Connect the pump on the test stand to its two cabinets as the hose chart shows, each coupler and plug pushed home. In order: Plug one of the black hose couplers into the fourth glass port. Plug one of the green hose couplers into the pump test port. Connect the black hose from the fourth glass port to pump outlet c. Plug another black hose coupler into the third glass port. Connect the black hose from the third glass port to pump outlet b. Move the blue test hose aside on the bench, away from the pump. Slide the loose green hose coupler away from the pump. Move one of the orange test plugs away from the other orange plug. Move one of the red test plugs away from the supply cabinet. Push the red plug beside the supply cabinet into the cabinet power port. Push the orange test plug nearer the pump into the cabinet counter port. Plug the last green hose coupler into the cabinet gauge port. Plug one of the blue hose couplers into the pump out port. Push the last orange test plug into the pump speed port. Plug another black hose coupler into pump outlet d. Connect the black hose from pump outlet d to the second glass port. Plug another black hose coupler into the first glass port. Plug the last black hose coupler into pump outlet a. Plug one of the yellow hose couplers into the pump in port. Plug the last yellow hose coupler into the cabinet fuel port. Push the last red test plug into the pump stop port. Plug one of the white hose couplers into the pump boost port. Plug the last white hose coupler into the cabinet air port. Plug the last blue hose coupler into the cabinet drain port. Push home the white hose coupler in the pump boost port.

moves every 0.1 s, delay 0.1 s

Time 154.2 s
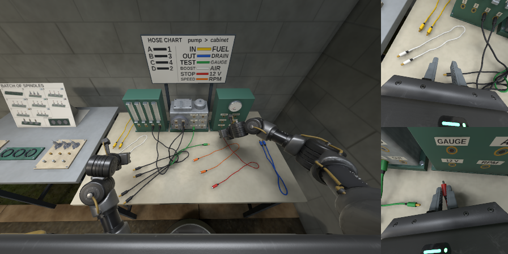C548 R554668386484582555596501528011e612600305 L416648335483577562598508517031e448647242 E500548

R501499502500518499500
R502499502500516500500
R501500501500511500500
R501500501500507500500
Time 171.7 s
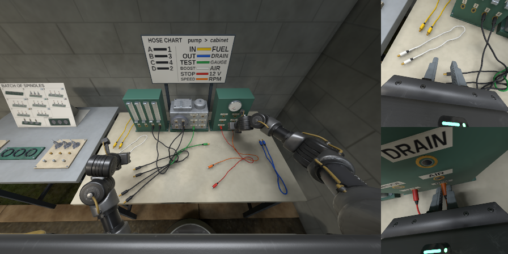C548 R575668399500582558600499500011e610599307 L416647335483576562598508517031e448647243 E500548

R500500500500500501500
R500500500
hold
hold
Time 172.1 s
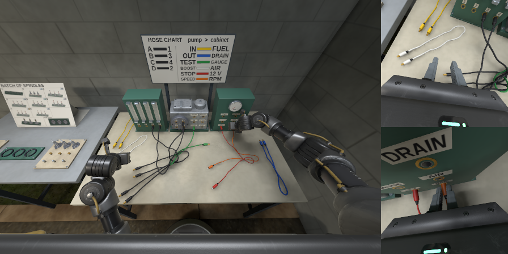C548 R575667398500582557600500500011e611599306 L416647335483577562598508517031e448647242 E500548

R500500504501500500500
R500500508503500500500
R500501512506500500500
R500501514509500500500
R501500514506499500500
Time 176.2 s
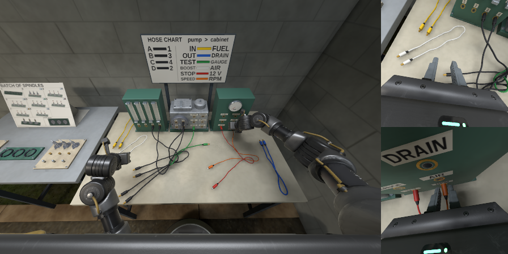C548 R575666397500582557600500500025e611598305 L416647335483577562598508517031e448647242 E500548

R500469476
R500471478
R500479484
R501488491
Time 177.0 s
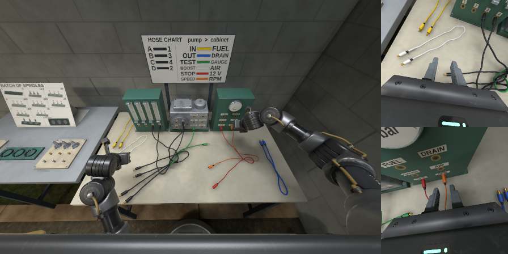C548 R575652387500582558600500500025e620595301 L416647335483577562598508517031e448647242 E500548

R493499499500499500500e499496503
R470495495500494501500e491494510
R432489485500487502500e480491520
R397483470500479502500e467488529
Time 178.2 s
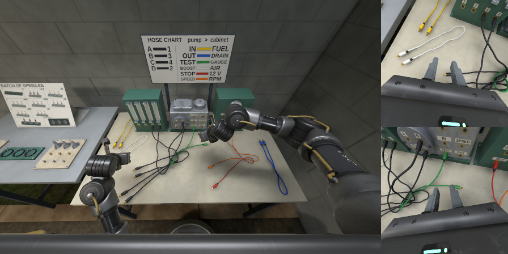C548 R520644363475582552590500544025e599585319 L416647335483577562598508517031e448647242 E500548

hold
R498499502500501501500
R492497509502504503500
R482495521506509507500e487514499
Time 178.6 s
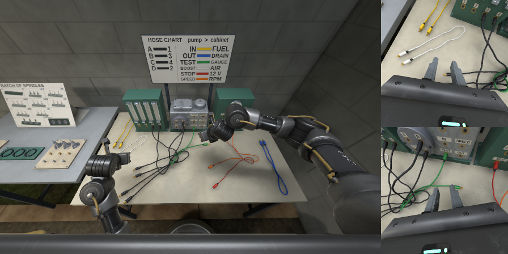C548 R519643364475581552590500543025e599585319 L416647335483577562598508517031e448647242 E500548

R474492534510516510500e479525497
R474492542511524513500e470533494
R481494545511532513500e464537491
R495503540508539511500e460541487
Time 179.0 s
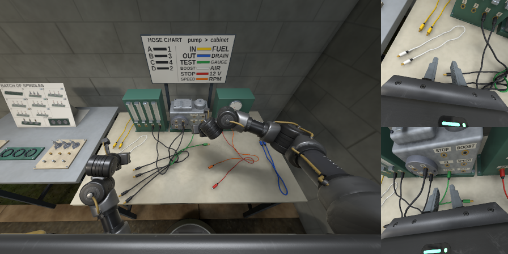C548 R510641377479571567598510520025e591593318 L416647335483577562598508517031e448647242 E500548

R511515529503545508500e456542482
R524530511496548505500e456540479
R531542491490547502500e458536477
R531548473486543499500e462531476
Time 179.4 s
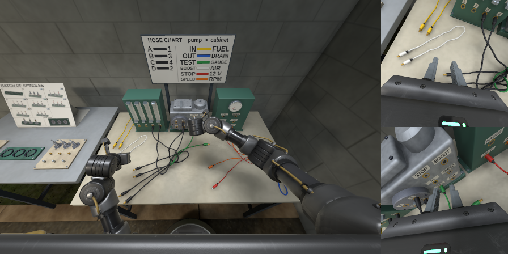C548 R515649387516570569590519461025e573610312 L416647335483577562598508517031e448647242 E500548

R527547461483537497500e468525477
R520538460484528496500
R512525469488518497500
R505512484494509498500
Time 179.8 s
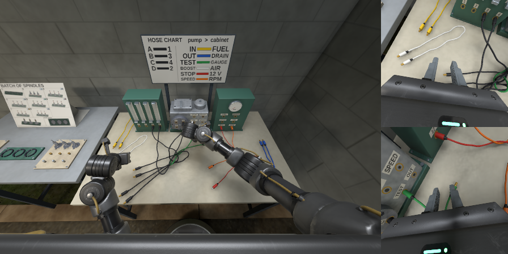C548 R525666373544581538563503422025e560620303 L416647335483577562598508517031e448647242 E500548

hold
hold
R500500500
hold
R500501500500500500504
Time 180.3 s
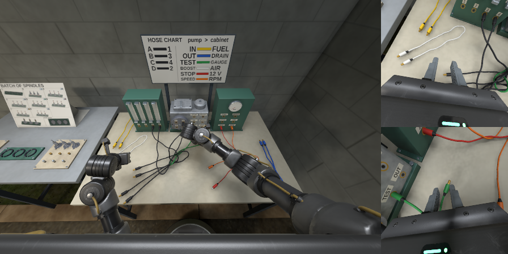C548 R525667371546582534559500419025e558621302 L416647335483577562598508517031e448647242 E500548

R501505500
R503510501500500500511
R505517501
R505520501
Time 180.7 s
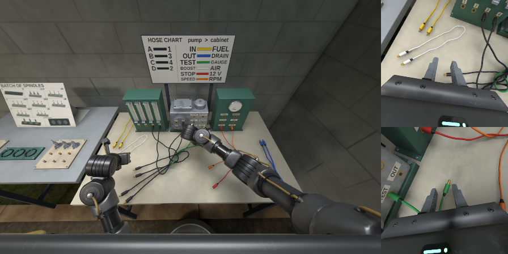C548 R526670371547582534559500419036e558621302 L416647335483577562598508517031e448647242 E500548

R503520500
R501516500
R500511500
R500506500
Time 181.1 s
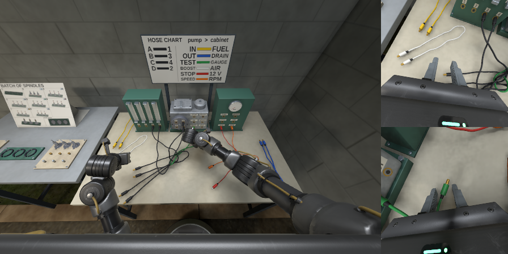C548 R527677371547582534559499419036e558621301 L416647335483577562598508517031e448647242 E500548

hold
hold
R500500500500500500463
hold
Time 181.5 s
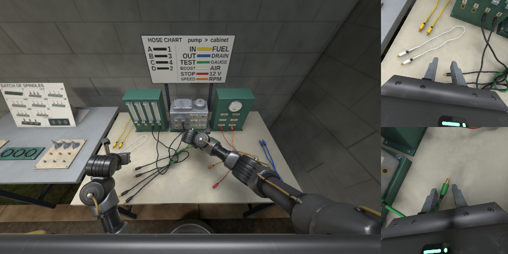C548 R527678371547582534559500419036e558621301 L416647335483577562598508517031e448647242 E500548

hold
hold
hold
hold
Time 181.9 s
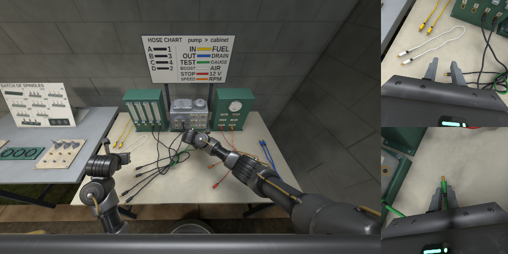C548 R527678371547582534559500419013e558621301 L416647335483577562598508517031e448647242 E500548

hold
hold
R499495499
R498490498
R497483498
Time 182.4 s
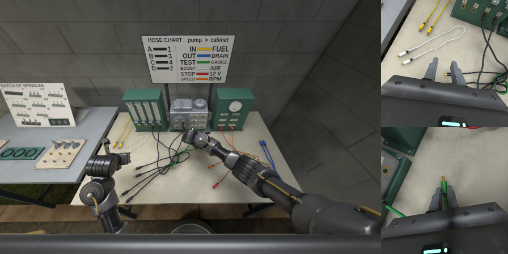C548 R527678371547582534559500419013e558621301 L416647335483577562598508517031e448647242 E500548

R497479497500500500500
R497479498
R498485498
R501491501500498500500
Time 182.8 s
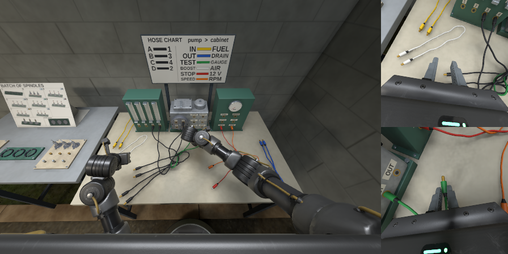C548 R525671370546582534559500419013e558622301 L416647335483577562598508517031e448647242 E500548

R505495503500496500500
R510495506500492500500
R514494508500488500500
R518492510501484500500
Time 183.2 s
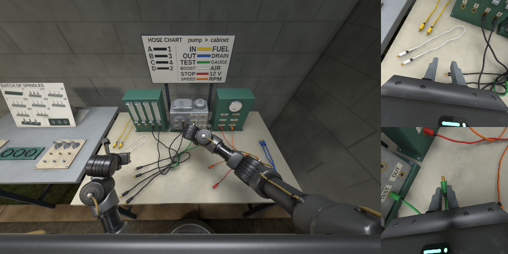C548 R527668371544582536563500423013e561622301 L416648335483577562598508517031e448647242 E500548

R520491511501482500500
R522491512500481499500
R522490513500481499500
R521490513500481500500
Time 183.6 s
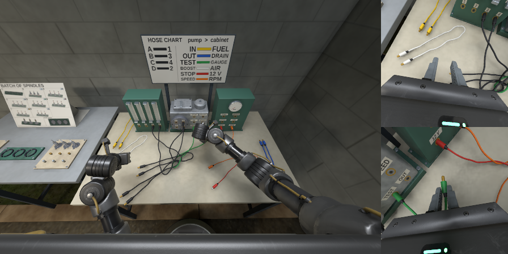C548 R535664375535582546580500440013e572624299 L416647335483577562598508517031e448647242 E500548

R520491512500481500500
R521491512501480500500
R521491512501481500500
R522491512500481500500
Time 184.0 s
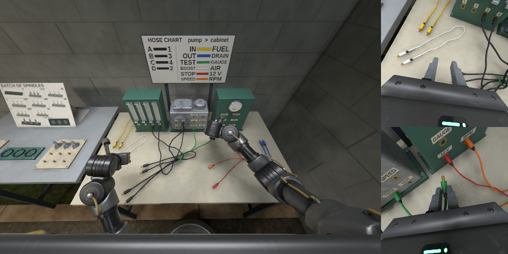C548 R543660380521581554593500464013e582625295 L416647335483577562598508517031e448647242 E500548

R520490512500481500500
R519492510500483500500e512498499
R516492508500485500500
R512494506500489500500
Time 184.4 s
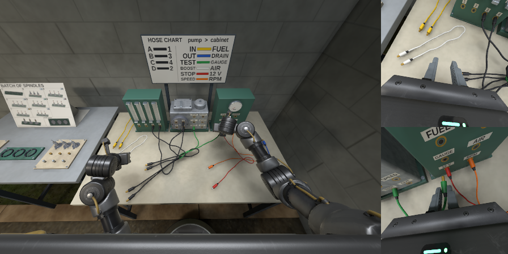C548 R551657385506581558599500489013e587626293 L416647335483577562598508517031e448647242 E500548

R508497504500494500500
R504498502500497500500
hold
hold
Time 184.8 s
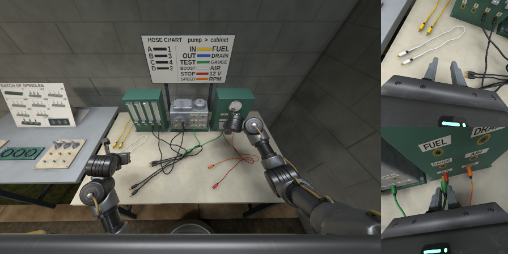C548 R554655387500581558600500500013e589625293 L416647335483577562598508517031e448647242 E500548

hold
hold
R502500504
R504500508
R505500513
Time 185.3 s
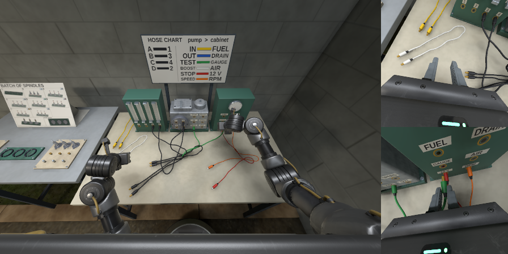C548 R554655387500581558600501500013e589625294 L416647335483577562598508517031e448647242 E500548

R505500515
R504499515
R503499512
R501499509
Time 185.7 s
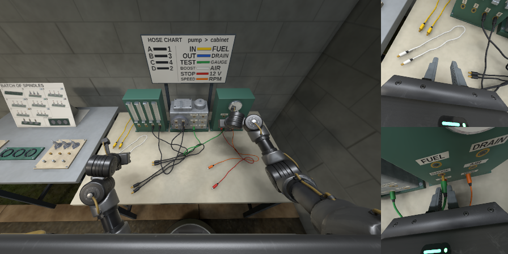C548 R556655392500581558600500500013e590621297 L416647335483577562598508517031e448647242 E500548

R500499510501500500500
hold
hold
hold
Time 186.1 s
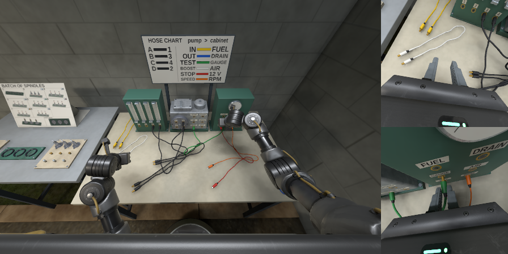C548 R557655395500582557600500500013e589620300 L416647336483576562598508517031e448647243 E500548

R500499506
R500499502
R500499496
R499499490
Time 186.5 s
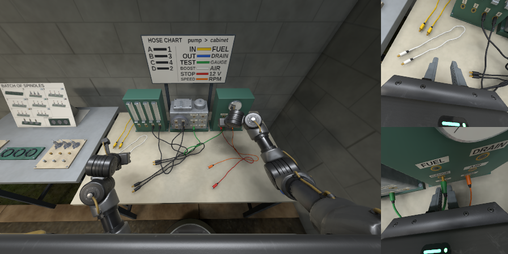C548 R557655394500582557600500500013e589621299 L416647335483577562598508517031e448647243 E500548

R497500484
R496499483
R496500486
R497500491
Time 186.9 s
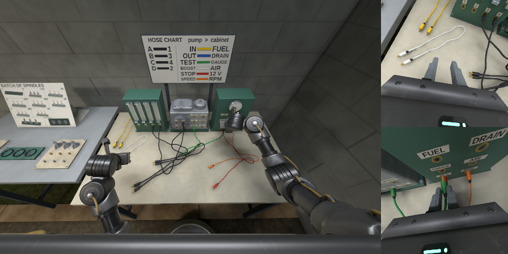C548 R556655388500581558600500500013e589624294 L416647335483577562598508517031e448647242 E500548

hold
R499500498
hold
hold
